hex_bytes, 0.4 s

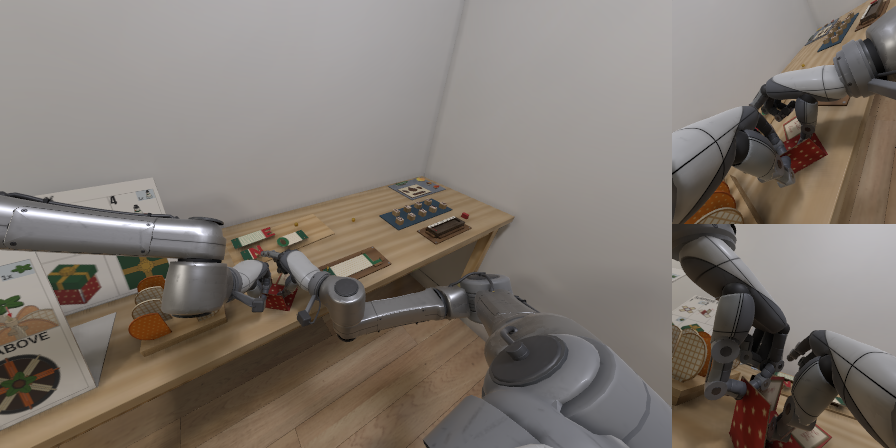R -170 449 417, -70 64 30, -37 -69 62, 69, tips 9 -6 133, 16 112 134, 7 47 80, -11 44 71. L -178 458 354, 2 99 12, -11 12 -99, 0, tips 19 -45 121, 20 -57 123, 7 -48 68, -11 -47 61. Base. Camera 514, 0 56 83, 100 0 0

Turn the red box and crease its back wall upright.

7B38446E68688D17445487FB7ED800800800800800800800800800800800800800800800800FFF800800800800800800800800800800800800800800800
